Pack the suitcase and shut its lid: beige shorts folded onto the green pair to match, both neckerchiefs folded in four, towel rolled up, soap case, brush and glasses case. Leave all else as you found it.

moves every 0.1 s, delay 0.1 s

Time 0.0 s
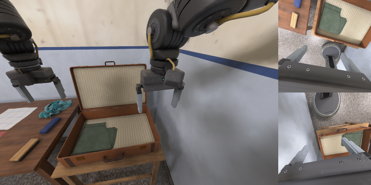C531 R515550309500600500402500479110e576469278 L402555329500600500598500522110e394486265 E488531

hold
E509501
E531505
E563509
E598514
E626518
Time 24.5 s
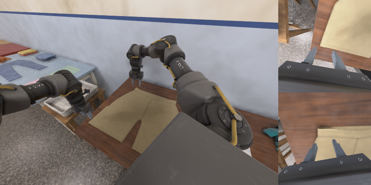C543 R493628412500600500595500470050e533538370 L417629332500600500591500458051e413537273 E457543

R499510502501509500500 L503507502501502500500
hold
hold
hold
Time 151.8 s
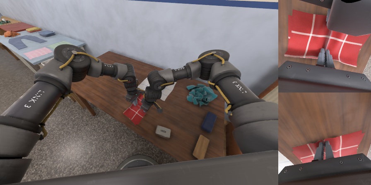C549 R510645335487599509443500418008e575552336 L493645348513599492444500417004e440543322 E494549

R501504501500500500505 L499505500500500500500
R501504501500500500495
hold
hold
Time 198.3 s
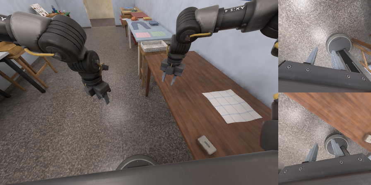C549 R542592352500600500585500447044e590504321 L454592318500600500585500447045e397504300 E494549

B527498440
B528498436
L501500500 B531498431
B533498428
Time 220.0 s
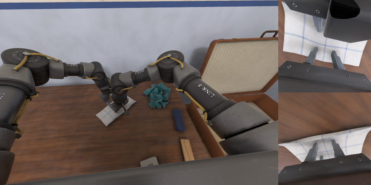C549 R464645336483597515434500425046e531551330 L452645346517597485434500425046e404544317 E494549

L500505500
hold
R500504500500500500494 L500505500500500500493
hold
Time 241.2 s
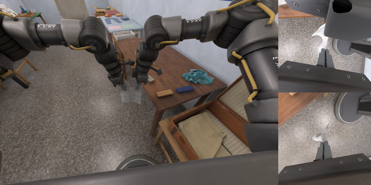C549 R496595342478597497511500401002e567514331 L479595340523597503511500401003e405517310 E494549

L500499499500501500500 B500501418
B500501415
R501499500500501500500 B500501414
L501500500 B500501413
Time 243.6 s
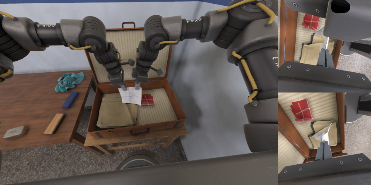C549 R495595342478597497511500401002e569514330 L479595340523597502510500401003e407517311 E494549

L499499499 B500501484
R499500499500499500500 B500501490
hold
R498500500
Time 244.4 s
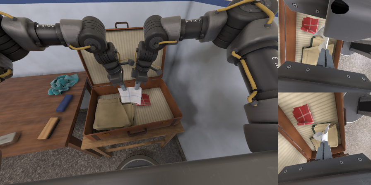C549 R495595342478597497512500401002e570515329 L478594340523597502510500401003e408517312 E494549

hold
hold
hold
hold
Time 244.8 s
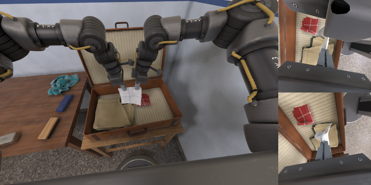C549 R495595342478597497512500401002e570515329 L478594340523597502510500401003e408517312 E494549

hold
hold
R505504504501500500500 L505504504501500500500
R510509509503500500500 L510509509503499500500
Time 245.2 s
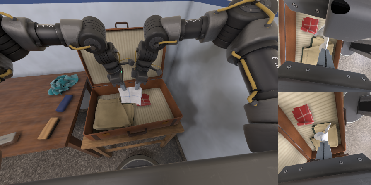C549 R495595342478597497512500401002e570515330 L479594340523597503510500401003e408517312 E494549

R517515515505499501500 L517515514505499501500
R521520518506499501500 L522520518506499501500
R523523519507499501500 L523523519507499501500
R521523519507499501500 L521524518508499501500
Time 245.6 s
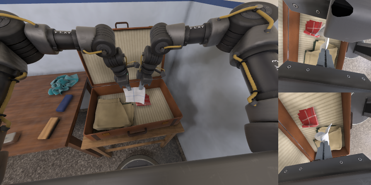C549 R502601348477597503513507401002e575518330 L485601346522597509512507401003e414520315 E494549

R520525518508499501500 L519525516508498501500
R518525516507499501500 L517525515507498501500
R516526514507499501500 L516526514507499501500
R515526514507499501500e513516501 L515527513508499501500
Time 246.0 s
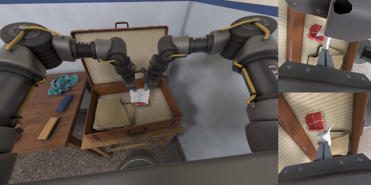C549 R510612355475596512514516402002e583525331 L493611353520596519514516402003e424527319 E494549

R514527512508499501500e511517501 L514527512508498500500
R512528511508499501500e511520501 L512528510508498500500
R511530510508499501500e511524501 L511530509508498501500
R510531510508499502500e512524500 L510531509509499502500
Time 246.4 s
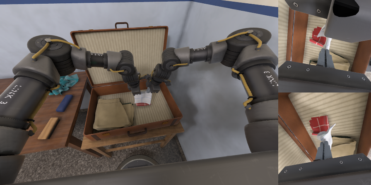C549 R515623360474594522516527405002e588533332 L499623358518594529516527405003e431535321 E494549

R509532510509499502500 L509532508509499501500
R508531508509499501500 L507531507508498501500e514521501
R505527506507499501500 L506526504507498501500e514517500
R503520504505499501500 L503520503505499501500
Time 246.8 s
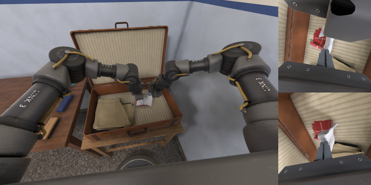C549 R518636364472590532517537409002e592543332 L502636361515590540517538409003e437544322 E494549

R502516500 L501516500
R502513498 L501514498501500500500
R501516494 L501516494
R502517491 L502518491
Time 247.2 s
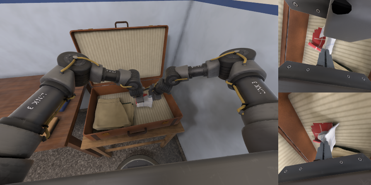C549 R519642364470589534517540410002e593548331 L503642361515589543517541410003e440549322 E494549

R503517485498500500500 L503516486498500500500
R504512481497500500500e502503499 L504512481496500499500
R504510478495500499500e501501500 L504510477495500499500
R503510476495500499500 L503510476495500499500
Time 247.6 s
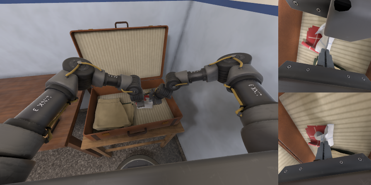C549 R521649358471590532517538409002e594553331 L504649355515590540518537409003e440554322 E494549

R504513475493500498500 L504512475493500499500
R504512477492500498500 L504512478492500498500
R504515478491499498500 L504515478491500498500
R503516480491500498500 L503516480491500498500e501509499
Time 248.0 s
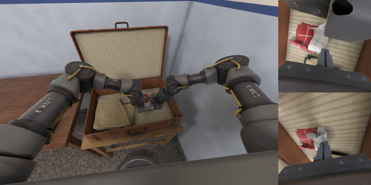C549 R522653348473594523518528406002e594555331 L506653345517593531518528406003e440558322 E494549

R503516481489500498500 L504516481490500498500e501508499
R504516482488500498500 L504516482488500498500e500513498
R504516483488500498500 L503516483488500498500e498515498
R503516485488500498500 L502515486488500498500
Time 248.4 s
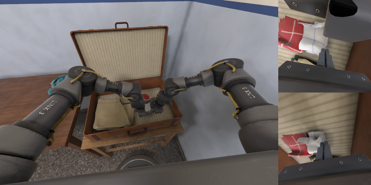C549 R524661341476597508519513403002e593559331 L507660338520597517519513403003e440563321 E494549

R502513489490500498500 L502513488490501498500
R501509492492500499500 L502509492492500498500
R501505496 L501505496
hold
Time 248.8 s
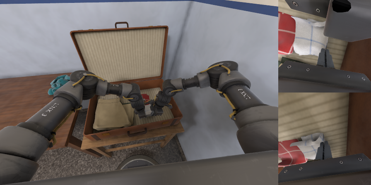C549 R525665336478597496519500402002e591562331 L508665333522597505519500402003e440567320 E494549

hold
L500500500
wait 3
R499499500
hold
hold
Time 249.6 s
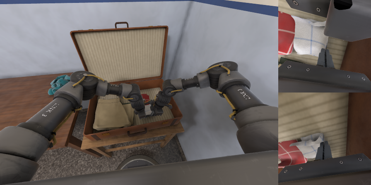C549 R525665337477597496519500402002e591562331 L508665333522597505519500402003e440568320 E494549

hold
R500501496496500499500 L501500496496500500500
R501501492492500498500 L501501492492500499500
R501501490490500498500 L502501490490500498500
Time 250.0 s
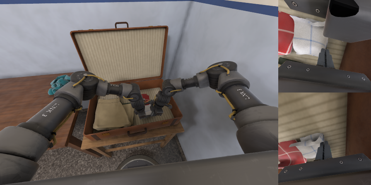C549 R525665336478597493519497402002e590562332 L508665333522597501519497402003e440568320 E494549

R502501490491500498513 L501501491491500498512
R501501492492500499500 L501501493492500499500
R501500495494500499520 L501500494494500499520
R501499496495500499500e494497502 L501499495495500499500
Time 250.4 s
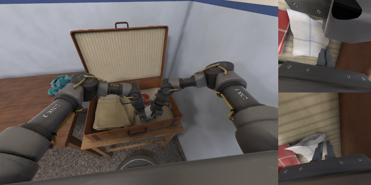C549 R525666332480596481518485403021e588563332 L509666329525596490519485403012e440570320 E494549

R501499494496500499500 L501499495496500499500
R501499494496500499500 L501498494496500499500
R501499494495500499500 L502498494495500499500
R501498495495500499500 L501498495495500499500
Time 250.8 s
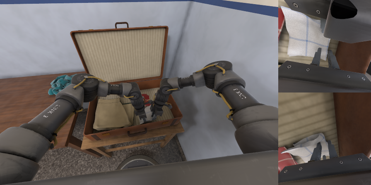C549 R526665330482595475518478404022e586562333 L510665327526595484519479404023e440570320 E494549

R501498495496499499500 L501499495496500499500
R501498494496499499500 L501499494496501499500
R501498494496500499503 L501499494495501499500
R501499494495500499500 L501498494495500499500
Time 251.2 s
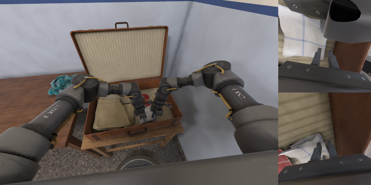C549 R526665328483594469518472406022e585562333 L510665325527594478518472406023e440571319 E494549

R501497495496500500500 L500497495496500500503
R500490498499500500500 L500490498499500500500
R499480502502500500500 L500480502502500500505
R499467506505500501500 L499467506505500501500
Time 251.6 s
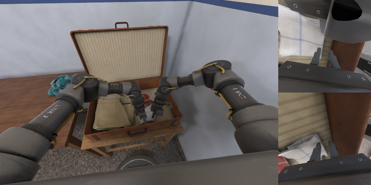C549 R526662326484593466518469407025e585562333 L510662323528593474518469407028e440571319 E494549

R498459508507500501505 L498459508507500502500e493466506
R498456510508500502500e512465498 L498456509508500501500e492464506
R498457509508500501507 L498457509508500501504e493464504
R499459510507499500500 L496460510507502503500
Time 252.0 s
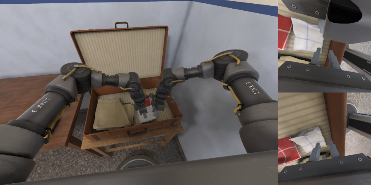C549 R526646330482595475518479404032e589550333 L510646327526595484518479404032e437559322 E494549

R500460511506498498500 L493460510505504504500
R502463511505498497500 L489462508504505505500
R503463512504498496504 L485463507504506505505
R504463513504498496500 L479464506504506505500
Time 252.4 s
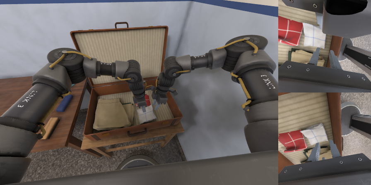C549 R526630334485597484520487403036e591538332 L506630331520597490514487402037e436545322 E494549

R506464514505497496500 L474465505503506506500
R508466514505497495500 L470465504503506506500
R509466516505497495505e496469493 L467466504503506506504
R510467517505498496500e497471492 L462467503503507505500e478464490
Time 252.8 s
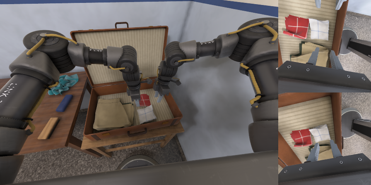C549 R529616340491599490523492403041e590526330 L496616332512599494506493400041e432532321 E494549

R512469517505498496500e498473491 L458468503503507505500e477457486
R513470517505497496500 L455469503504506506500e475459484
R513472518505497495503 L455472502503506506503e474467484
R511477516504498496500 L461478502502505505500
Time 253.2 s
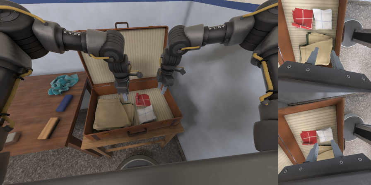C549 R534603347497600496526497404044e589515326 L479603334504600498498498400044e422516316 E494549

R508484512503499497500 L470484502502504503500
R505492507 L483491501501502502500
hold
hold
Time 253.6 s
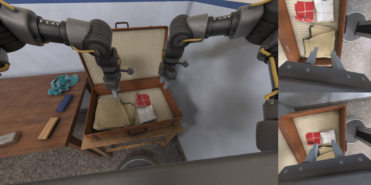C549 R537597352500600500528500404044e589510324 L468597334500600500493500400044e414509311 E494549

hold
hold
hold
hold
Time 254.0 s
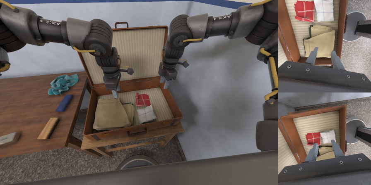C549 R537597352500600500527500404044e589510324 L468597334500600500493500400044e414509311 E494549

L499500500
hold
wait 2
B500500501
B500500506
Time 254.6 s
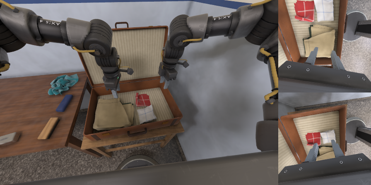C549 R536597352500600500527500404044e589510324 L468597334500600500493500400044e414509311 E494549

B500500512
B500500519
B500500526
L499500499 B500500533
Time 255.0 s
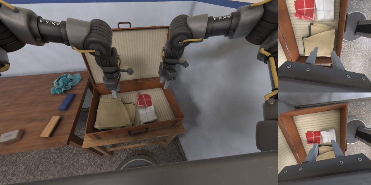C549 R536597352500600500527500404044e588510324 L468597334500600500493500400044e414509311 E494549

R499499500500499500500 L499500499 B500500538
B500500543
L499500500 B500500549
R499500500 B500500555
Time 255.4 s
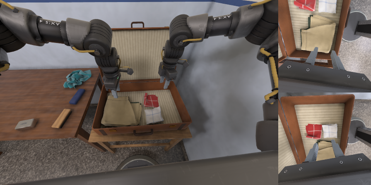C549 R536597352500600500528500404044e588510324 L468597334500600500493500400044e414509311 E494549

B500500561
B500500565
R499500499 L499500499 B500500569
B500500574
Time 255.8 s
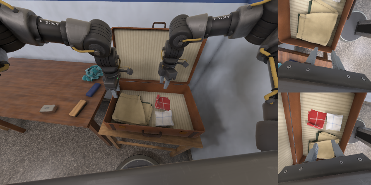C549 R536597352500600500528500404044e588510324 L468597334500600500493500400044e414509311 E494549

B500500577
R499499500 B500500580
B500500584
B500500586
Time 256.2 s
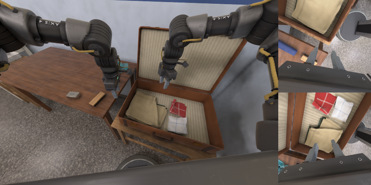C549 R536597352500600500528500404044e588510324 L468597334500600500493500400044e413509311 E494549

B500500586
B499500587
B499500588
L500499499 B500500590
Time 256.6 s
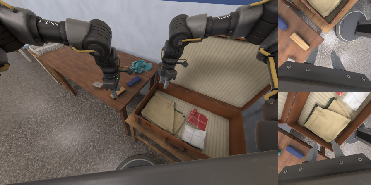C549 R536597352500600500528500404044e588510324 L468597334500600500493500400044e414509311 E494549

B500500589
R499500500 B500500587
B500500587
B500500584
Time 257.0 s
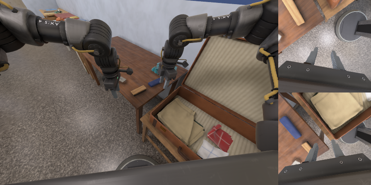C549 R536597352500600500528500404044e588510324 L468597334500600500493500400044e413509311 E494549

B500500582
B500500581
B500500577
B500500573
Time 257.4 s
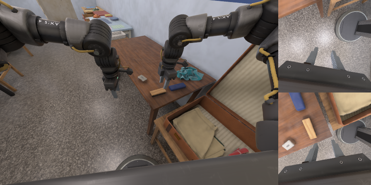C549 R536597352500600500528500404044e588510324 L467597334500600500493500400044e413509311 E494549

B500500570
B500500564
B500500560
R501500499 B500500554
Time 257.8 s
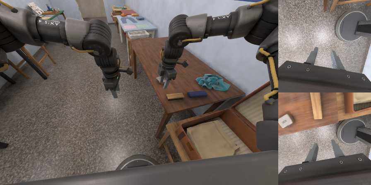C549 R536597352500600500528500404044e588510324 L468597334500600500493500400044e413509311 E494549

L501500500 B500500549
B500500543
R501499500 B500500538
B500500531
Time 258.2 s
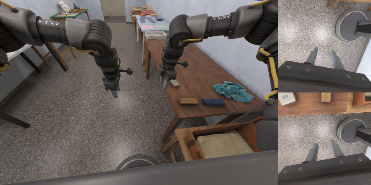C549 R536597352500600500528500404044e588510324 L468597334500600500493500400044e414509311 E494549

R501500500 B500500526
L501500500 B500500519
B500500512
R502500499 L502499500
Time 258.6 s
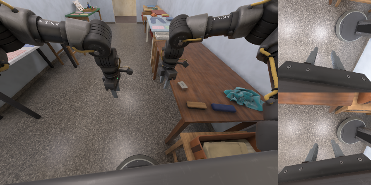C549 R536597352500600500528500404044e589510324 L468597334500600500493500400044e414509311 E494549

hold
hold
L500500500
hold
